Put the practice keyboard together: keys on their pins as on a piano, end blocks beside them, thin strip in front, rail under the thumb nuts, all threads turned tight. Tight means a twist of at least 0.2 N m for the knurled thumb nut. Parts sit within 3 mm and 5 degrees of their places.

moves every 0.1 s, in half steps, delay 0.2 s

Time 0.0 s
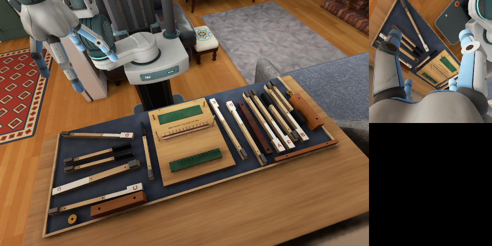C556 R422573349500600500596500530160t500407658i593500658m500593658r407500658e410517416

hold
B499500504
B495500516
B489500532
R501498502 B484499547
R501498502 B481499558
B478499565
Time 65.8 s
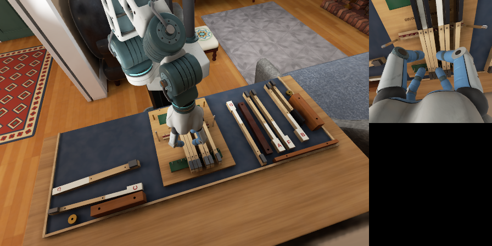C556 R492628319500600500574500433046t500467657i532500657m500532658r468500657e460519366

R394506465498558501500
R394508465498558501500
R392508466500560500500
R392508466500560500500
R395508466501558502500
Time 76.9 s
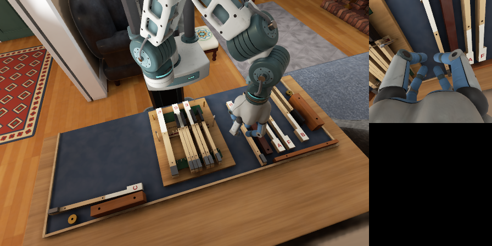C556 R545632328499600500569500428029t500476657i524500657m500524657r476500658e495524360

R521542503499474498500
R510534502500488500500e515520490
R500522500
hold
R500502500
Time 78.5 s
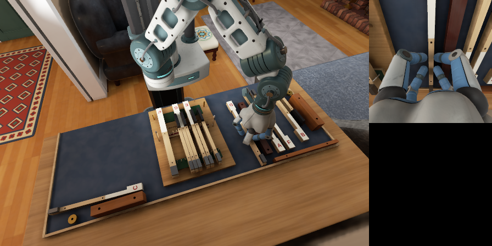C556 R552646330500600500588500452029t500476657i524500657m500524657r476500658e506532356

hold
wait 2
Rt500504500i495500500m500496500r505500500
hold
Rt500505500r505500500
Rt500505500i501500500m500496500r501500500
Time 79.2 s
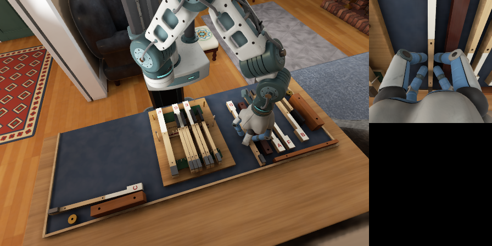C556 R551648330500600500588500452027t500477657i523500657m500523657r477500658e507532355

Rt500506497i489500495m500490496r511500495
Rt500512493i478500488m500479489r522500488
Rt500518489i469500481m500471482r530500481
Rt500517490i472500483m500473483
Rr527500483
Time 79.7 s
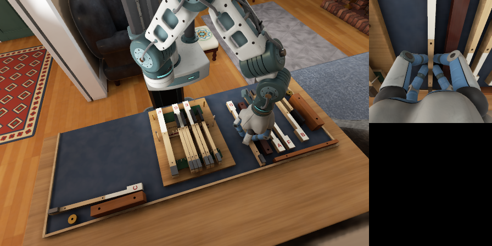C556 R551648330500600500588500452019t500481657i520500657m500519657r481500657e507532355

hold
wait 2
R500486500
R500470500
R500440500
R497418500
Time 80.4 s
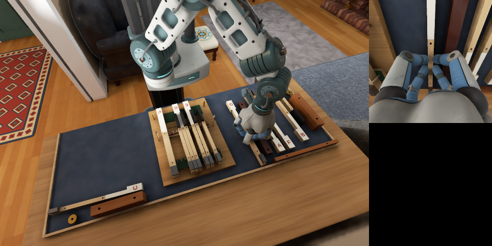C556 R552646329500600500588500452017t500482656i519500656m500518656r482500657e506532356

R489412499
R472420498
R439438497
R407454496
R385464495
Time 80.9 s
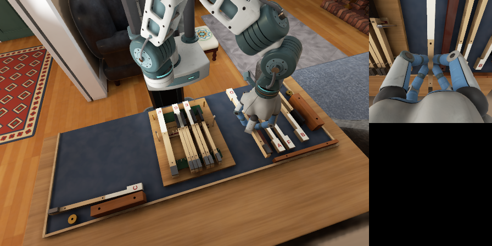C556 R548626329500600500588500452017t500482656i519500656m500518656r482500657e496524361

R383468495
R394474496
R407484496
R426514497501502502500
R445542497
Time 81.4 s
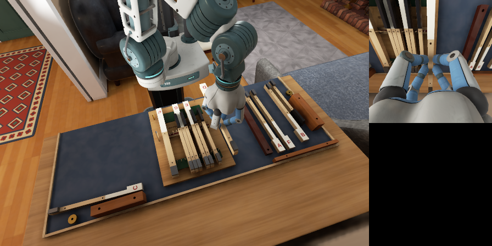C556 R520618328500600499587499452017t500482656i519500656m500518656r482500657e473518368

R470560499
R489560499
R500544500
R502526499
R500512500
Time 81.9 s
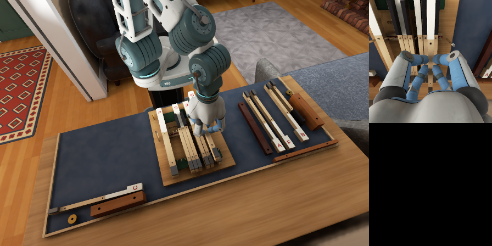C556 R510629328500600500587500451017t500482656i519500656m500518656r482500657e469519367

hold
R500500500
Rt500515492m501473483
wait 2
R500500500
R498502501500498500500
R498506501
R498508501
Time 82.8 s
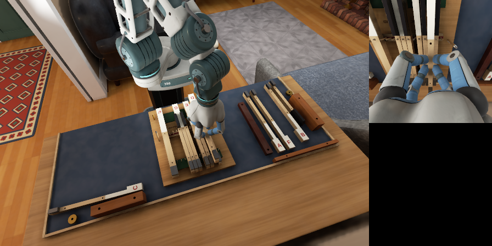C556 R510632328500600500587500451017t500482656i519500656m500518656r482500657e471519365

R500510500
R500510500
R500510500
R500510500
R500512500
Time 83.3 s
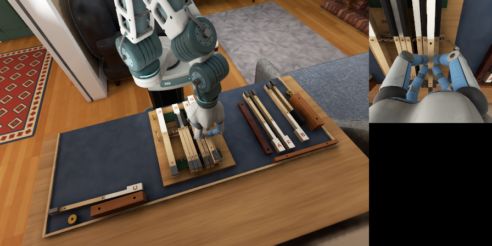C556 R510634328500600500588500452017t500482656i519500656m500518656r482500657e472520364

R500500500500500500500
hold
hold
hold
hold
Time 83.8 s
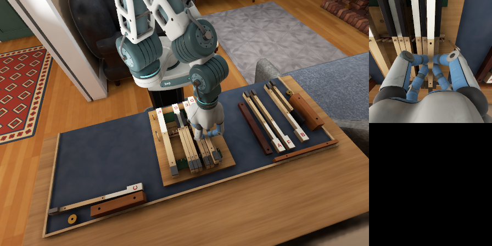C556 R510635328500600499588500452017t500482656i519500656m500518656r482500656e472520364

hold
R500494500502500499500
R500488500
R500484500
R501484502
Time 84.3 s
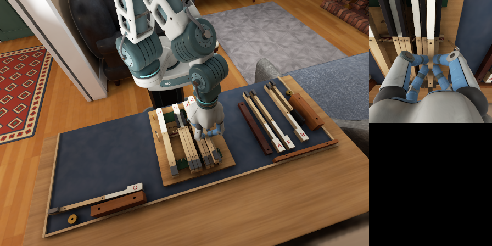C556 R510634328500600500588500452017t500482656i519500656m500518656r482500656e472520364

R503490500501498502500
R500496500i473501483m501473483r526501484
R499500498500500500500
hold
Ri473501483m501473483r526501484
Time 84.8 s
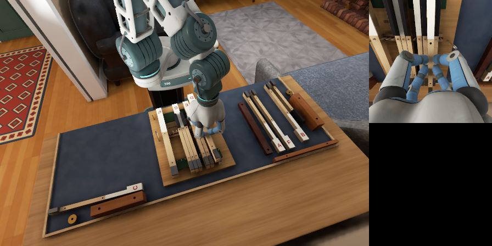C556 R510632328500600500588500452017t500482656i519500656m500518656r482500656e471519365

Ri473501483m501473483r526501484
Ri473501484m501473483r526501485
Ri473501484m501473483r526501485
Ri473501483m501473483r526501484
Ri473501484m501473483r526501484
R500502500i473501484m501473483r526501484
R502506499i473501484m501473483r526501484
R501508502i473501484m501473483r526501484
R501510502i473501484m501473483r526501484
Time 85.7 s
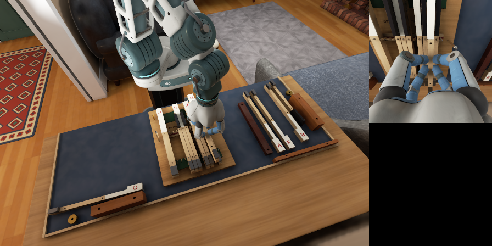C556 R510632328500600500588500452017t500482656i518500656m500518656r482500657e471519365

R500510500i473501483m501473482r526501484
R500510500i473501483m501473482r526501484
R500510500i473501483m501473482r526501484
R500510500i473501484m501473483r526501484
R500510500i473501484m502473483r526501484
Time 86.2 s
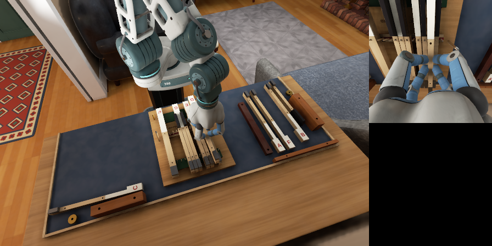C556 R510634328500600500588500452017t500482656i518500656m500518656r482500657e472520364

R500508500i473501483m502473482r526501484
Ri473501483m502473482r526501484
Ri473501483m502473482r526501484
Ri473501483m502473482r526501484
Ri473501483m502473482r526501484
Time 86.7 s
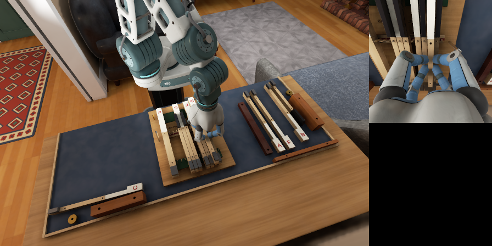C556 R510637328500600500588500452017t500482656i518500656m500518656r482500657e473520363

R500500500t500511494i479501488m501479487r520501488
R500502500t500504499i493500497m500493497r507500497
Rt500499500i501500500m500501500r499500500
Rt500497500i503500500m500503500r497500500
Rt500496500i504500500m500504500r496500500
hold
Rt500498500r498500500
Ri501500500m500501500r497500500
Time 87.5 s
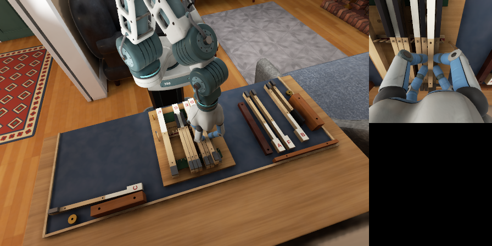C556 R510637328500600500588500452025t500478656i523500657m500522657r478500657e473520363

Rt500498500i502500500m500502500r497500500
Rt500497500
Rt500497501i502500501m500502501
R500494500m500502501
R500480500
R501458502r499500500
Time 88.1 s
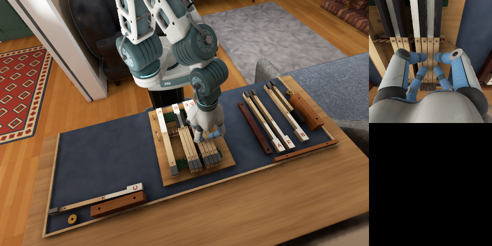C556 R510637328500600500588500452031t500475657i525500657m500525657r475500657e473520363

R504436502
R518430508t500502499i496500498m500497499r503500499
R535444520t500507497i488500495m500489496r510500496
R561470535t500502499i495500498m500496498r503500499
R584498546t500506498i490500496m500490496r509500496
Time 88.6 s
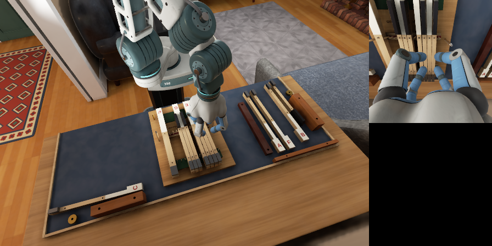C556 R511625328501600500588499452033t500474657i526500658m500526657r474500657e468518369

R601518556t500496502i505500502m500504502r495500502
R610524561t500501499i498500499m500497499r503500499
R613524561t500497502i507500503m500507503r495500503
R614524563m500505502
R613526564
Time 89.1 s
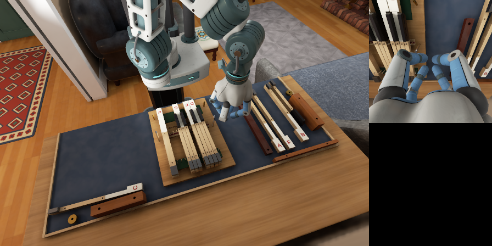C556 R533624341500600500588500452023t500477656i519500655m500519655r479500655e481518369

R613526564502502499500r498500501
R606524559
R595524553
R575530541
R550540528499500498500
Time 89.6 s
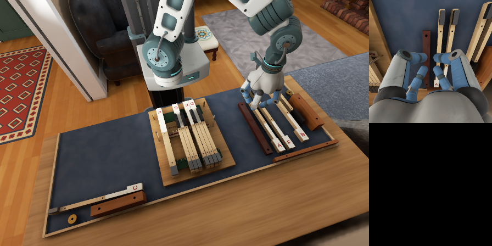C556 R562631357499600501587501451029t500476657i523500657m500524657r477500657e506523371

R526540515
R510530505
R500518500
hold
hold
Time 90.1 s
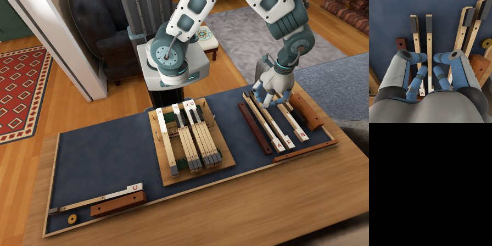C556 R574640364500600500587501451029t500476657i523500657m500524657r477500657e520528373

hold
R500500500
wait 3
R500510500
R500520500
R500526500
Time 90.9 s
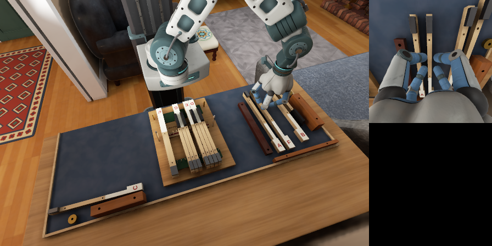C556 R574641364500600500587500451029t500476657i523500657m500524657r477500657e520528373

R500524500e506514495
R500516500
R499510498
R501508502
R501508502
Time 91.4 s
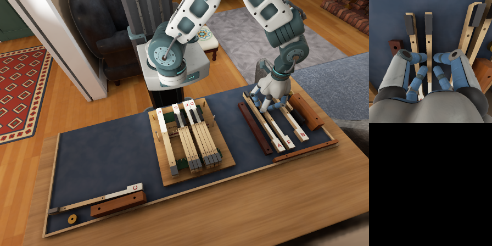C556 R574646364500600500587500451029t500476657i523500657m500524657r477500657e523531372

hold
R502502499
Rt500505500i496500500m500496500r504500500
hold
Rt500505500m500496500r504500500
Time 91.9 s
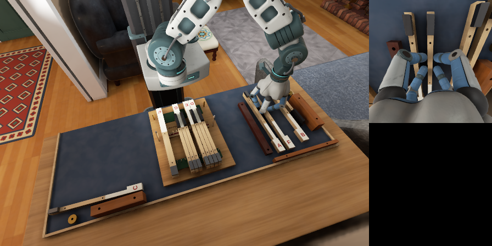C556 R574648364500600500587500451029t500476657i523500657m500524657r476500657e524532372

Rt500505500i501500500m500496500r500500501
Rt500501500i499500500m500499500r501500500
Rt500508496i488500494m500489494r512500494
Rt500514491i476500487m500478487r523500487
Rt500519488i470500482m500471482r529500482
Ri472500483m500473483r526500484
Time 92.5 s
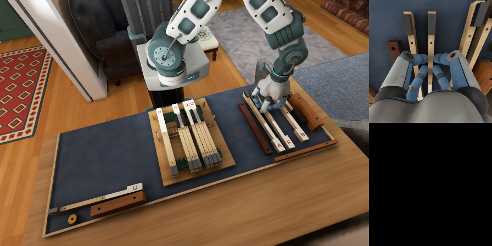C556 R575648364500600500587500451018t500482657i520500657m500519657r481500657e524532372

Rt500517491i473500484m500474484
hold
Rr525500485
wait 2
R500486500
R498468501
R496442498500504500500
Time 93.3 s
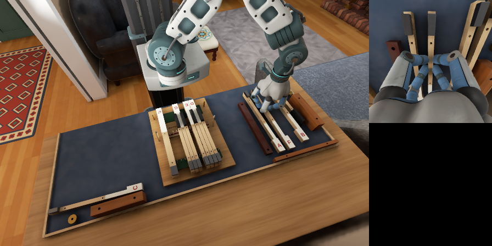C556 R575647364500600500587500451016t500483656i518500656m500518656r482500656e524532372

R490428495500510500500
R477436485500530500500
R459454477500550500500
R443470467500570500500
R432476461500582500500
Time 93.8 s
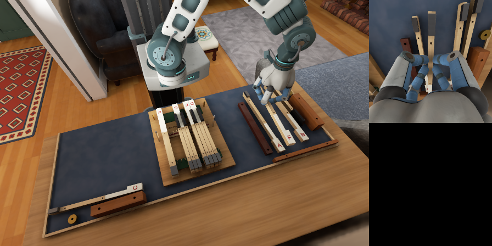C556 R571633362501600500579500439016t500483656i518500656m500518656r482500656e515526372

R428478459501588502500
R427478457501588502500
R427478457500588500500m501474484
R427478457498588501500m501474484
R427478457500590503500m501474484
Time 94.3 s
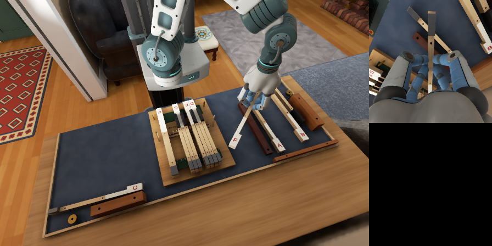C556 R554627352501600500517500401016t500483656i518500656m500518656r482500656e499520370

R428482459501590502500m501474484
R428490459500590500500m501474484
R427496457500590500500m501474484
R427498457500590503500m502474484
R425498459500590503500m502474484r524500486
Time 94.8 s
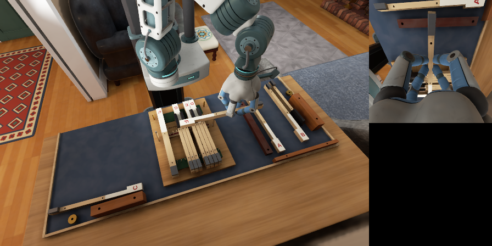C556 R535623341501600500440500420016t500483656i518500656m500518656r482500656e484517371

R427500457500590500500m502474484e462500501
R427500457500590500500m502473484e463500500
R427498457498588501500m502473484
R431498462500586503500i473500483m502474484
R439504465500578500500m502474483
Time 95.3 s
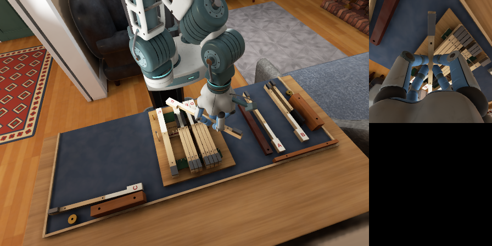C556 R515622329501600500401501489016t500483656i518500656m500518656r482500656e474517372

R446512467500566500500m502474483
R461530478498546501500m502474483
R477544488500528503500m502474484
R490540495500514500500m502474483
R497528497500504500500m502474483
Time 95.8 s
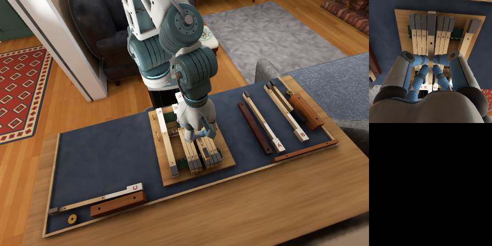C556 R502627322500600500411500545015t500483656i518500656m500518656r482500656e471517371

Rm502474483
R500504500m502474483
Rm502474483
Rm502474483
Rm502474483
Rm502474483
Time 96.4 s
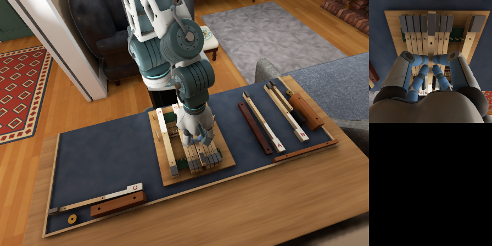C556 R501632321500600500413500548015t500483656i518500656m500518656r482500656e473518367

Rm503473483
Rm503473483
Rm503473483
Rm503473483
R502502499500498500500m503473483
R502506499500496500500m503473483
R502508499t501516491m503473483
R500510500t501516491m503473483
R498510501t501516491m503473483
R500510500t501517491i472500483m503473483
R500510500t501517491m503473483
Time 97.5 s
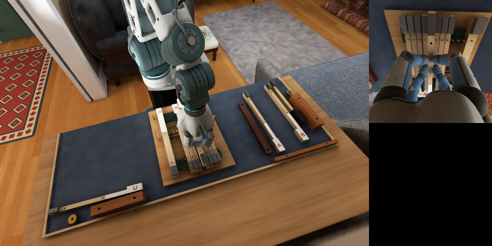C556 R501634321500600500412500547015t500483656i518500656m500518656r482500656e474518365

R500510500t501516491m503473483
R500510500t501516491m503473483
R500506500t501516491m503473483r523500487
Rt501517491m503473483
Rt501517491m503473483
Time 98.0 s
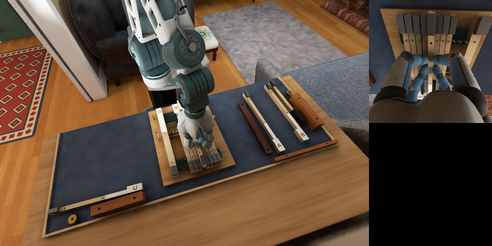C556 R501636321500600500412500547015t500483656i518500656m500518656r482500656e475519363

Rt501516491m503473483
Rt501516491m503473483
R500500500t501513494i478500488m503479488r518500491
R500502500t500504498i492500496m501493496r506500497
Rt500499500i501500500m500501500r499500500
R500502500t500497500i503500500m500503500r497500500
Rt500495500i505500500m500504500r495500500
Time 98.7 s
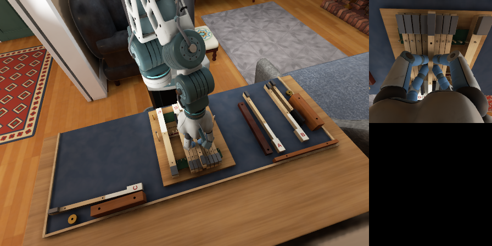C556 R501637321500600500412500547017t500482657i519500656m500519656r481500657e475519363

Rt500493500i506500500m500506500r494500500
Rt500493501i507500501m500506501r494500501
Rt500496501i503500501m500504501r497500501
hold
R500492500
